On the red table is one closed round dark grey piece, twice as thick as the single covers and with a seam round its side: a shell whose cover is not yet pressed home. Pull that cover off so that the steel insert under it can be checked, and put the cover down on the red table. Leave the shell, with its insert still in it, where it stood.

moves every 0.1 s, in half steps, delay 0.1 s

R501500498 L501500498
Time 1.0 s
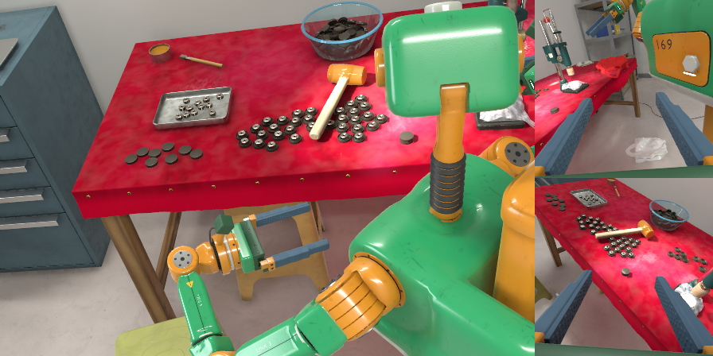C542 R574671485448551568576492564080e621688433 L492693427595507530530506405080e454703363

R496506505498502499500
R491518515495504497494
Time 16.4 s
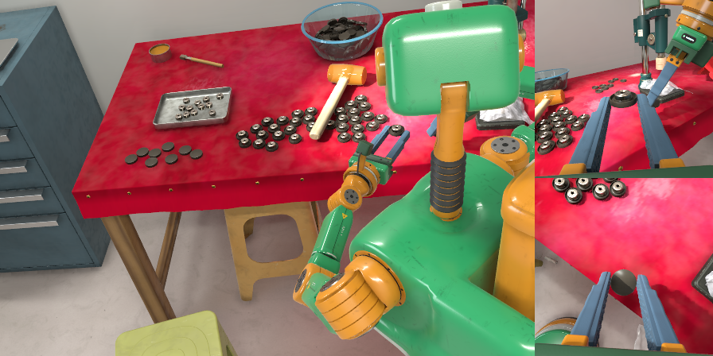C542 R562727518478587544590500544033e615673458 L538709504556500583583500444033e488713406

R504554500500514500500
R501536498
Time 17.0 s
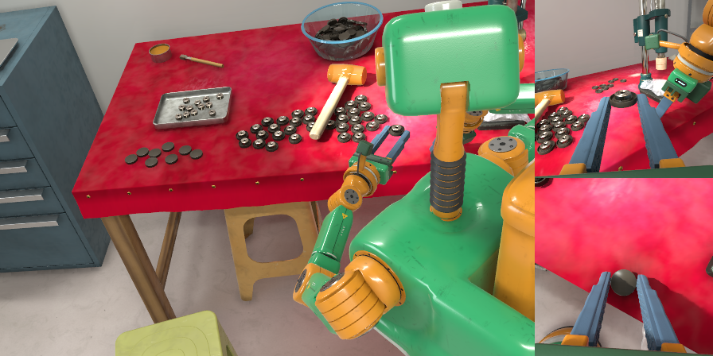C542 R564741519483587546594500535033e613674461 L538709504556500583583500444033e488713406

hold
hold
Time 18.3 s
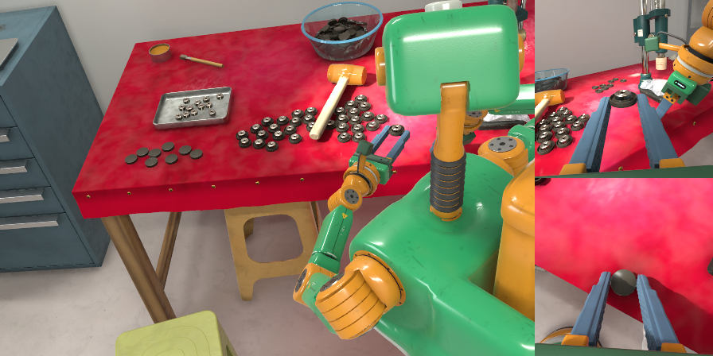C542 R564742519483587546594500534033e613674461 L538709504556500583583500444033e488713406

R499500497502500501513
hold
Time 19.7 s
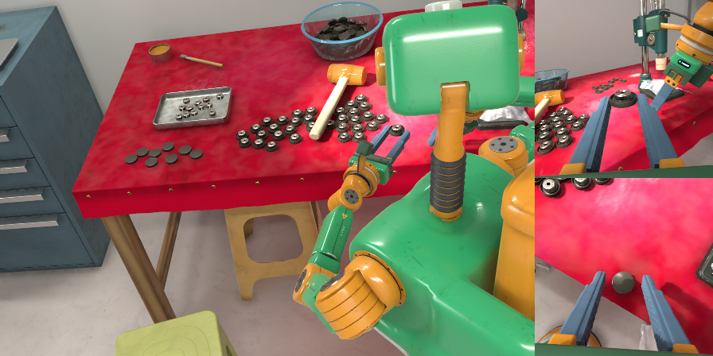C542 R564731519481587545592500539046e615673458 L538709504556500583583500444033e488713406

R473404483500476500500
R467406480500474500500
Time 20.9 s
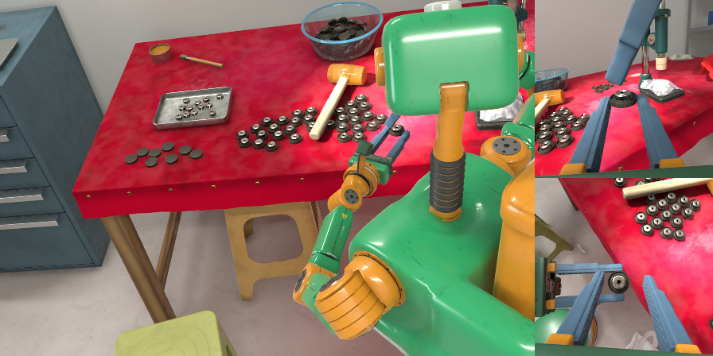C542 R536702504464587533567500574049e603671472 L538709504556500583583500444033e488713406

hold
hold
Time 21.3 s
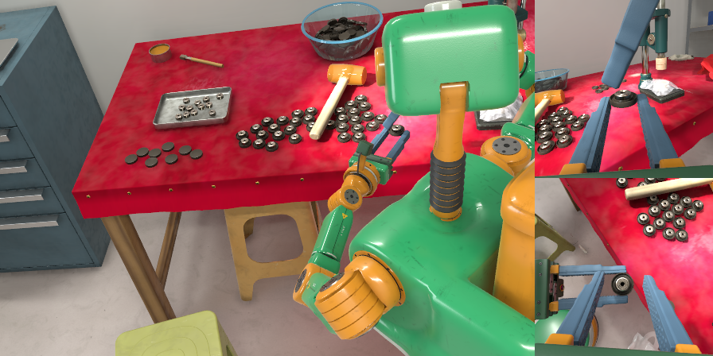C542 R535703504463587533567500574047e602671472 L538709504556500583583500444033e488713406

R499524493
R500524496
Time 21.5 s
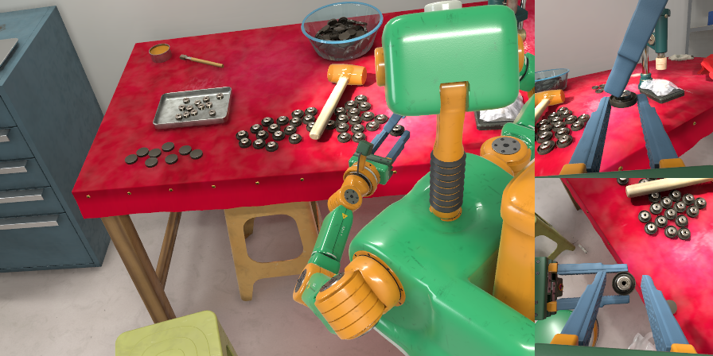C542 R535705503463587533567500574044e603672472 L538709504556500583583500444033e488713406

R500520496
R499514497
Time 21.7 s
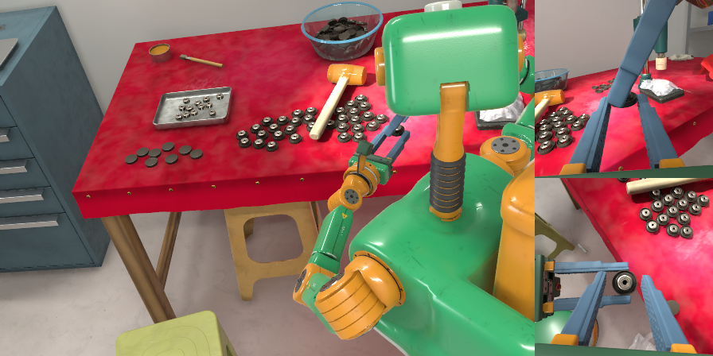C542 R535708503463587533567501574044e604672471 L538709504556500583583500444033e488713406

hold
hold
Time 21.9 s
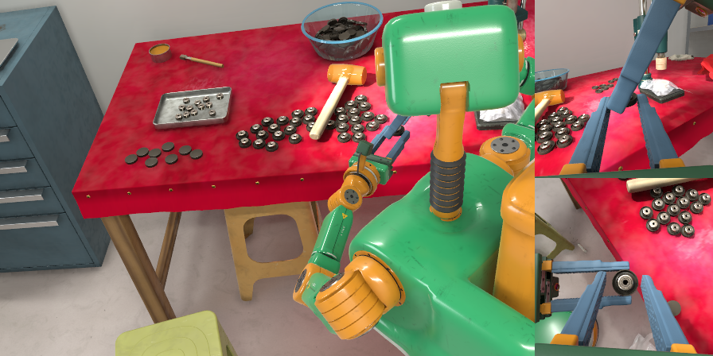C542 R535709503463587533567501574044e604672471 L538709504556500583583500444033e488713406

hold
R501498498502500501492
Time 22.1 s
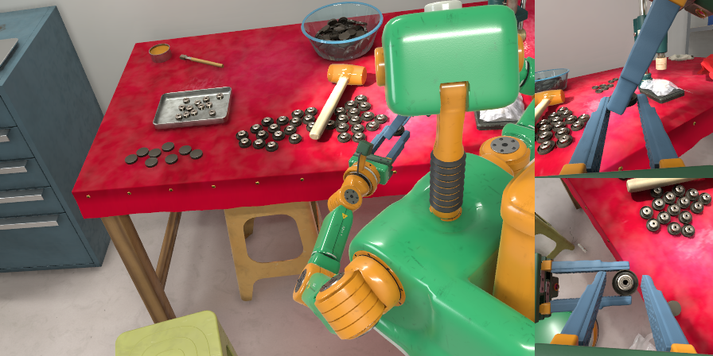C542 R535709503463587532567501574044e604672471 L538709504556500583583500444033e488713406

hold
R499500497500500500492
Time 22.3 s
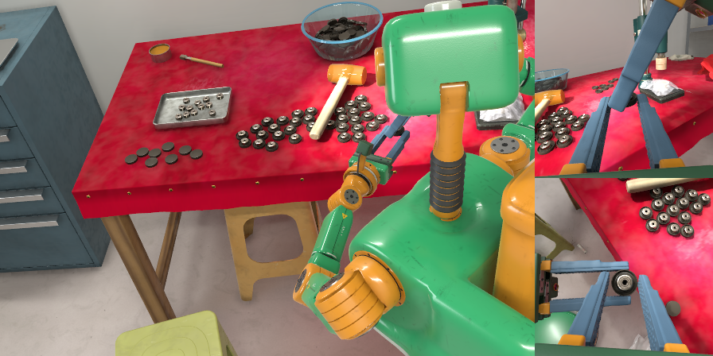C542 R535709503463587533567500574036e604672470 L538709504556500583583500444033e488713406

hold
R500500496500500500492
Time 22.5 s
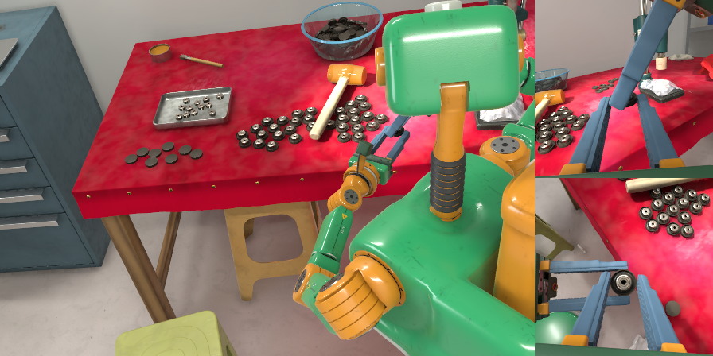C542 R535709503463587533567500574033e604672470 L538709504556500583583500444033e488713406

R500498496
R500498496500500500492
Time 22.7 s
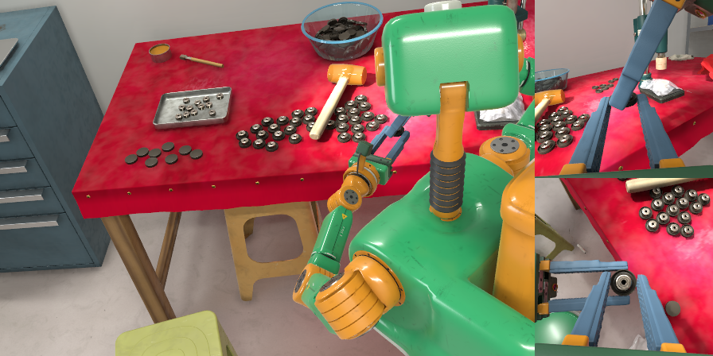C542 R535709503463587533567500574033e605672470 L538709504556500583583500444033e488713406

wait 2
L501498498500500500517
hold
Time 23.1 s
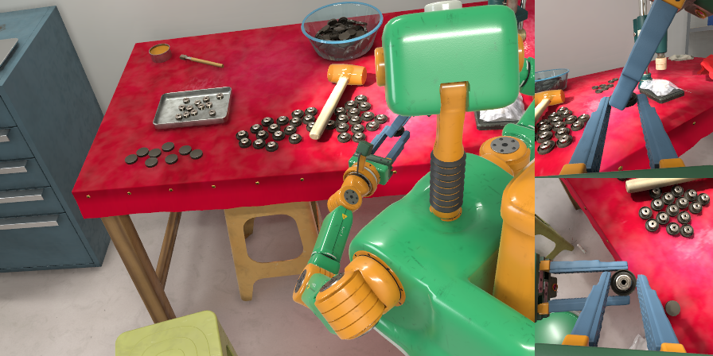C542 R535709503463587533567500574033e605672470 L538709504556500583583500444033e488713406

hold
hold
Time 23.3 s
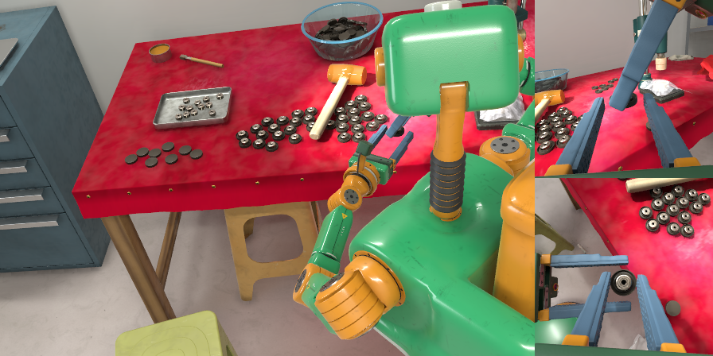C542 R535709503463587533567500574033e604672470 L538709504557500582582500443050e488713406

R502500505 L495500491
R506500520 L489500481
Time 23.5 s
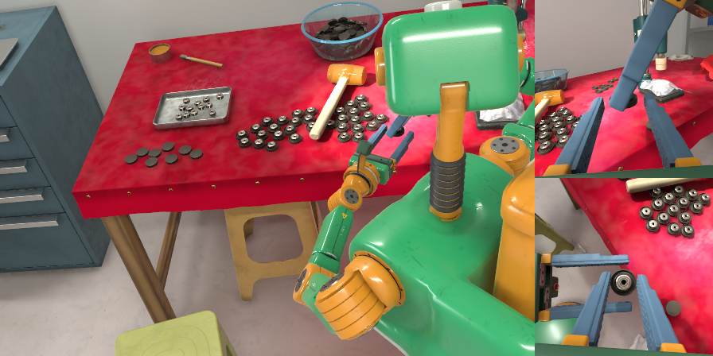C542 R535709503463587533567500574033e604672470 L538709504557500582582500443050e488713406

R512502536500508500500 L480498468
R518504555501522498500 L472498456
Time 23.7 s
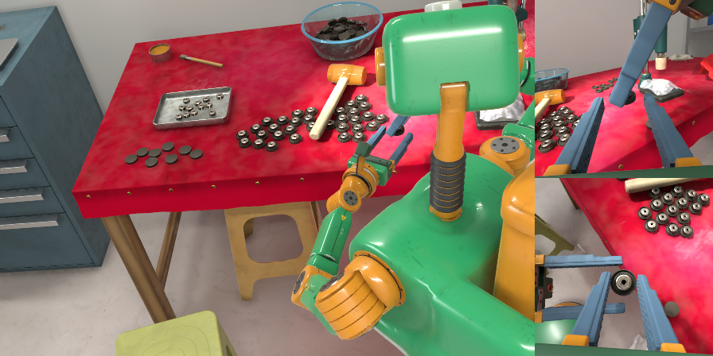C542 R535709505463587532567501574033e604672470 L537709503556500583583500444050e487713405

R524518567503532499500 L466498446
R526540572503538499500 L462498440
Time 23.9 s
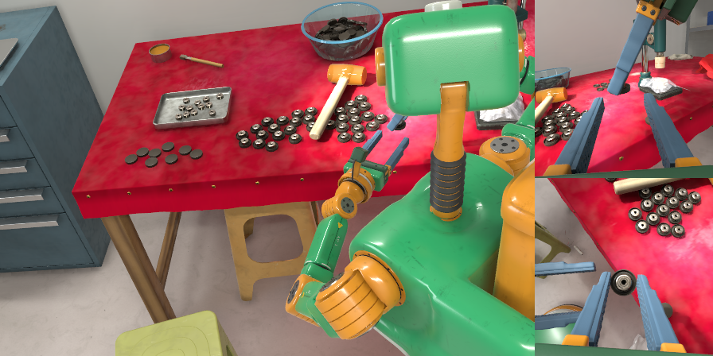C542 R537710511466587534572501570033e603673471 L534709499556500583583500444050e483715401

R527558574502540501500 L464498441
R526568572503540499500 L469496448
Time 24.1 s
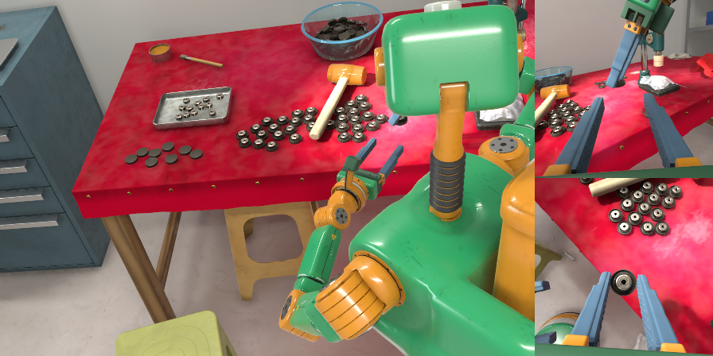C542 R540714519471588538580501560033e602673472 L530709493556501583583500444050e480718395

R524572562504540500500e482512514 L477498460
R522572548504540500500e480512515 L484498473
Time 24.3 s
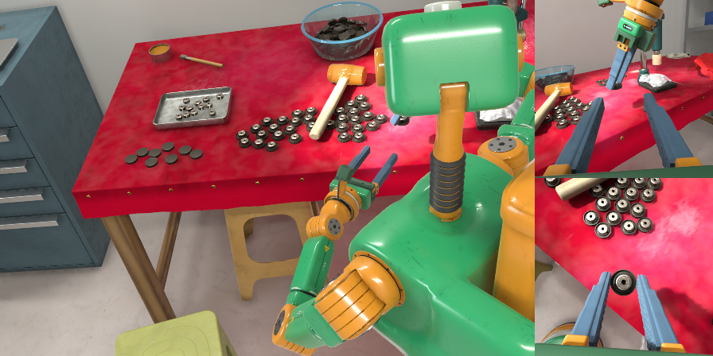C542 R542722526476588541588501548033e600675474 L526709487556501583583500444050e477719390

R517568534503538499500e475514515 L491498481
R510560516503530499500
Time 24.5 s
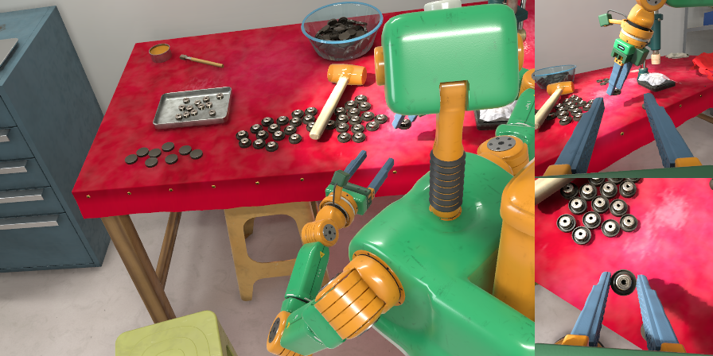C542 R544730532483587545594500535033e598676475 L524709485556500583583500444050e475719387

R505546504503520499500 L500498496
R501530498502510501500
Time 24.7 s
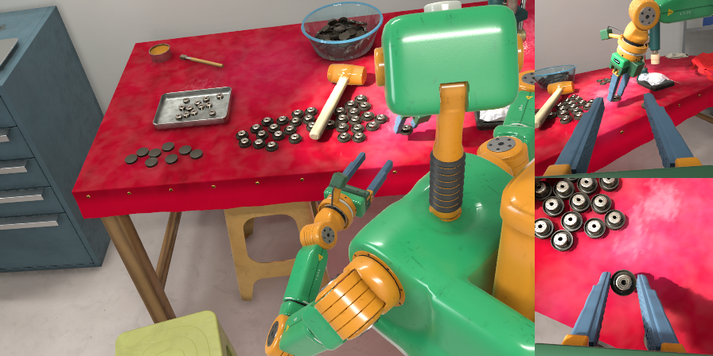C542 R546736534488587547597500524033e595678477 L524709484556500583583500444050e474720386

R499516497
hold
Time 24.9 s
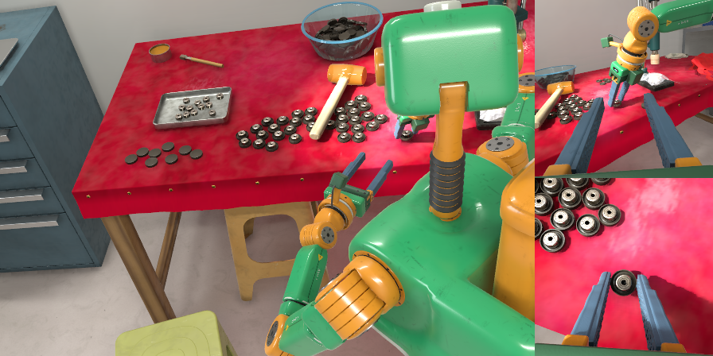C542 R546740534490587548598500520033e594679477 L524709484557500582582500443050e474719386

hold
hold
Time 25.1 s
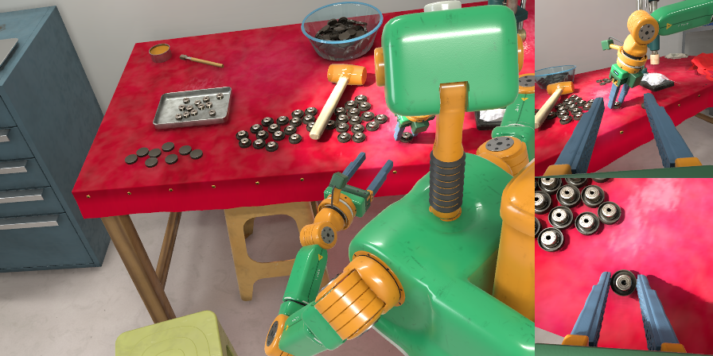C542 R546741534490587548598500520033e594679477 L524709484557500582582500443050e474719386

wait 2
L500498496
hold
L500498496
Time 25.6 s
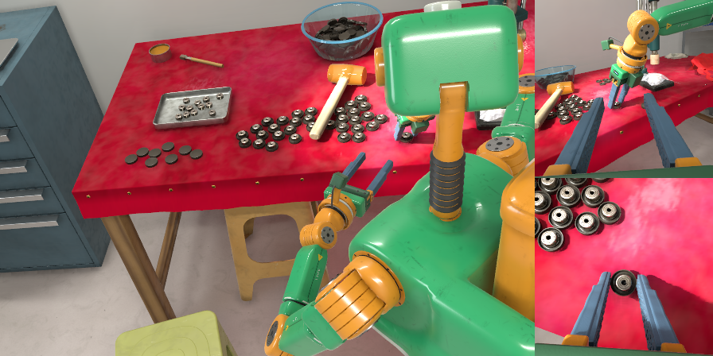C542 R546741534490587548598500520033e594679477 L524709484557500582582500443050e474719386

hold
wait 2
R501502498
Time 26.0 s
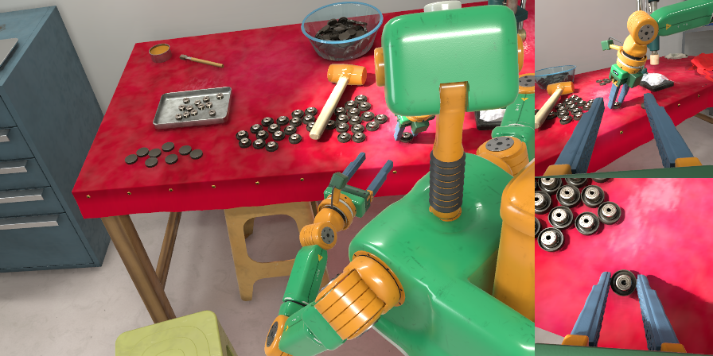C542 R546741534490587548598500520033e594679477 L524709483557500582582500443050e474719386

R501504498
R499506497
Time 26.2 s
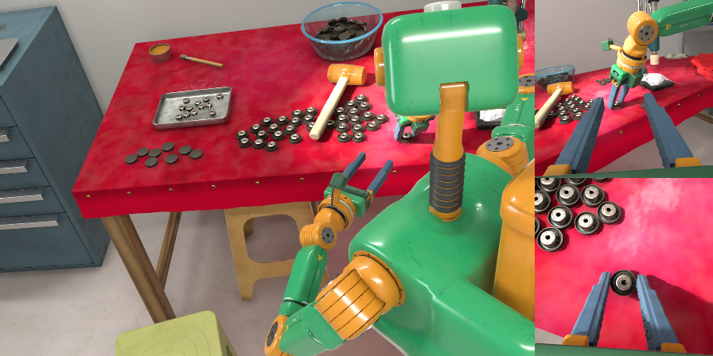C542 R546741534490587548598500520033e594679477 L524709483557500582582500443050e474719386

R499506497
R499506497
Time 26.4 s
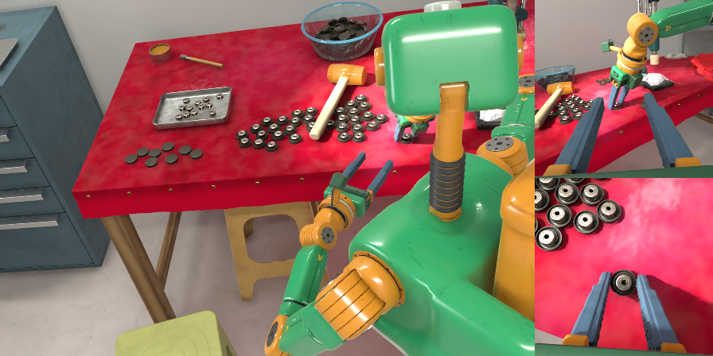C542 R546742534490587548598500520033e594679477 L524709483557500582582500443050e474719386

R501506498
R501500498
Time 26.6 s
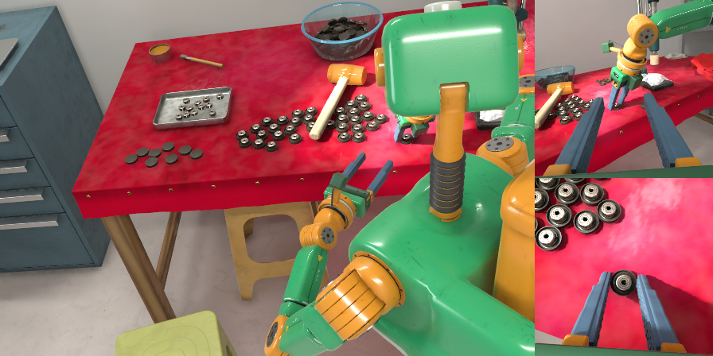C542 R546742534490587549598500520033e594680477 L524709483557500582582500443050e474719386

hold
hold
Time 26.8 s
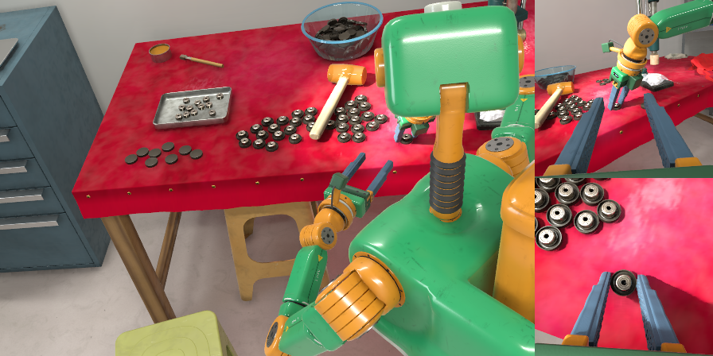C542 R546742534490587548598500520033e594680477 L524709483557500582582500443050e474719386

hold
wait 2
R499500497500500500514
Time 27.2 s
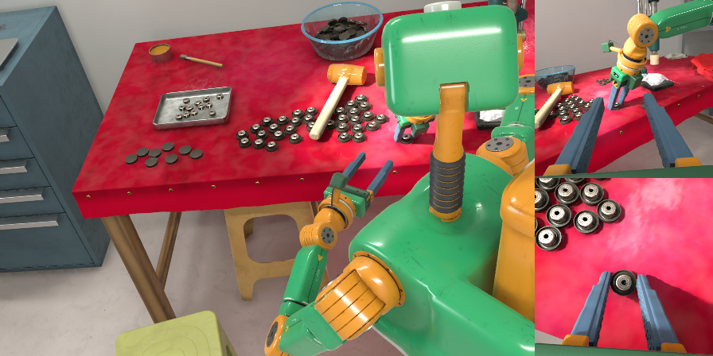C542 R546742534490587548598500520033e594680477 L524709483557500582582500443050e474719386

hold
hold
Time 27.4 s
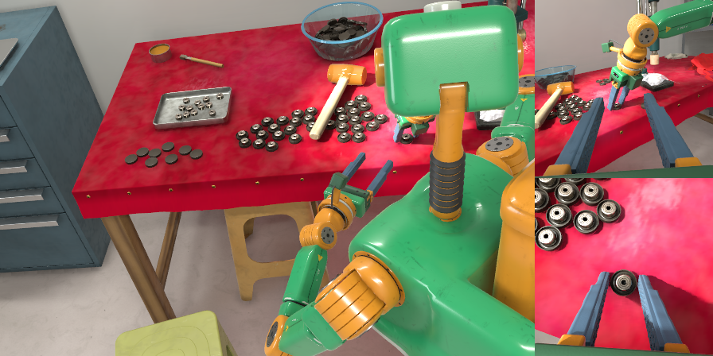C542 R546742534490587548598500520046e594680477 L524709483557500582582500443050e474719386

hold
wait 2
R502482496
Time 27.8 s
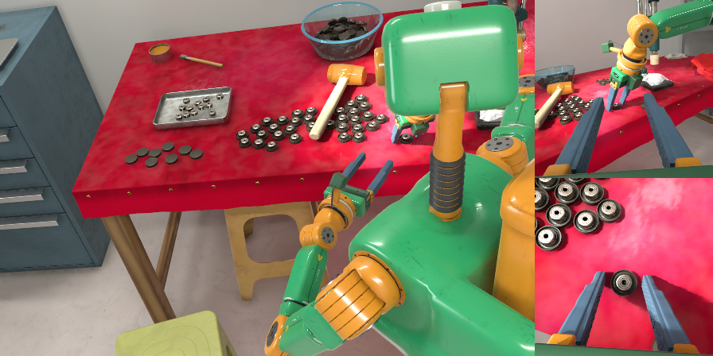C542 R546743534490587548598500520047e594680477 L524709483557500582582500443050e474719386

R502466496500500500509
R501446489
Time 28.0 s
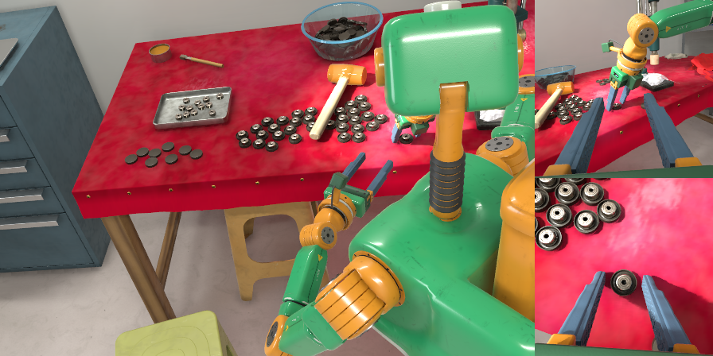C542 R546741534490587548598500520047e594679477 L524709483557500582582500443050e474719386

R501434483500500500517
R504430473
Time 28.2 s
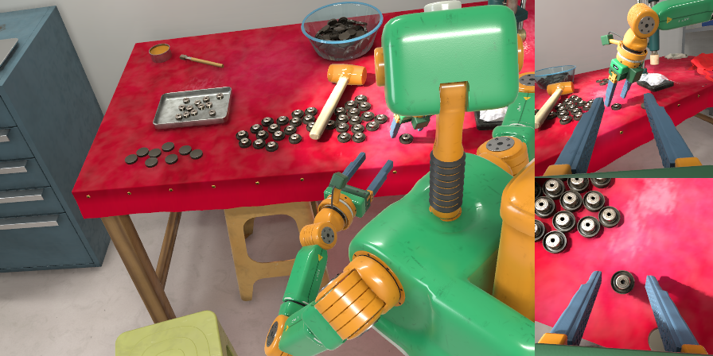C542 R546736534490587548598500520056e595678477 L524709483557500582582500443050e474719386

R506434469500500500508
R506446472
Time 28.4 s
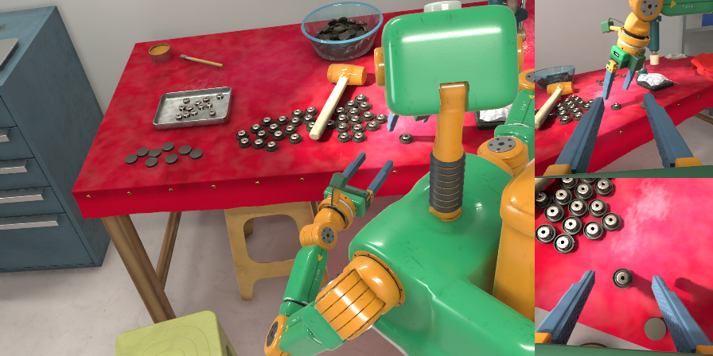C542 R546729531490587548598500520072e597676476 L524709483557500582582500443050e474719386

R504460478
R501480487
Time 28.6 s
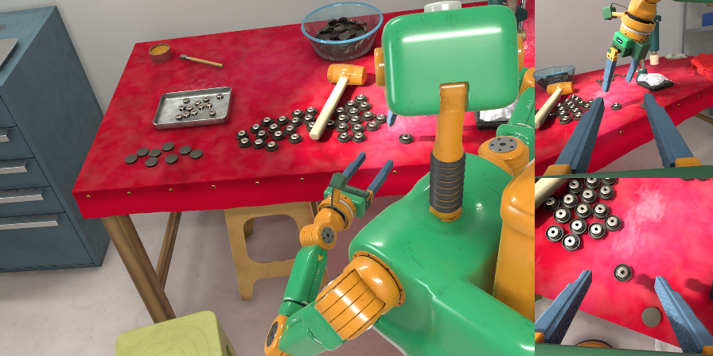C542 R547722529490587549598500520080e599675475 L524709483557500582582500443050e474719386

hold
hold
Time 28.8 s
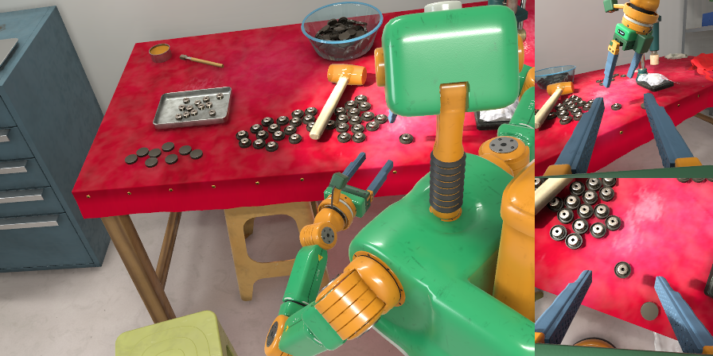C542 R547720527490587549598500520080e599674474 L524709483557500582582500443050e474719386

hold
hold
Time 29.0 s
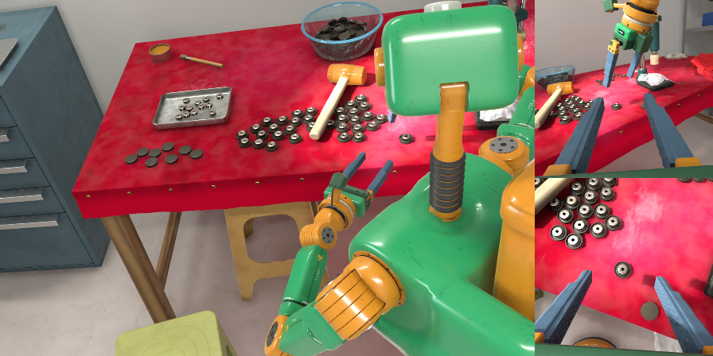C542 R547720527490587548598500520080e599674475 L524709483557500582582500443050e474719386

hold
hold
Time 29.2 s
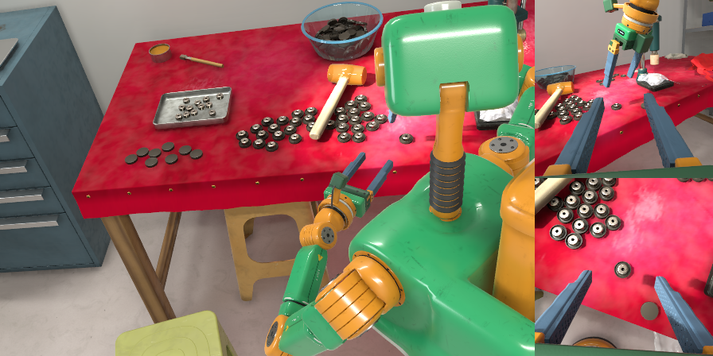C542 R547720527490587548598500520080e599674475 L524709483557500582582500443050e474719386

hold
hold
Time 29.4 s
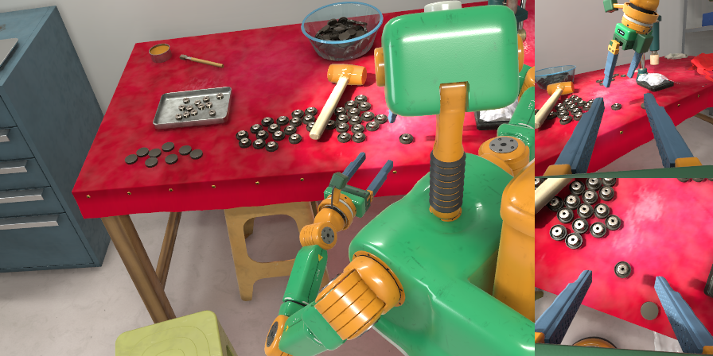C542 R547720527490587548598500520080e599674475 L524709483557500582582500443050e474719386

hold
hold
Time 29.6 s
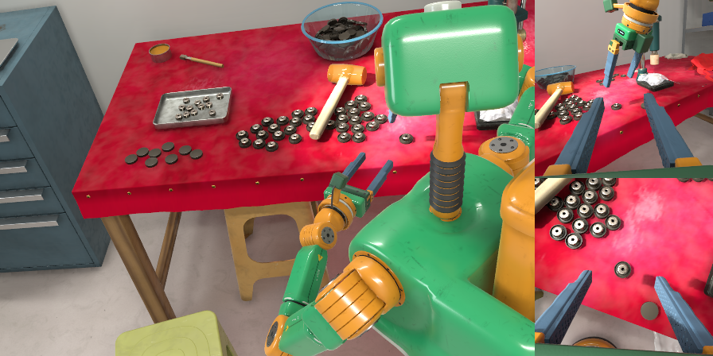C542 R547720527490587548598500520080e599674475 L524709483557500582582500443050e474719386

done
